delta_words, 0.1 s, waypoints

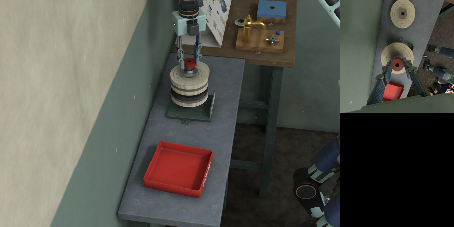R 32 1108 1558, 0 100 0, 95 0 32, 38. Base. Camera 2164, -2 65 76, 100 3 0

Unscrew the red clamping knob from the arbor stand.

R near 2 ccw 26 close 12 B500500500
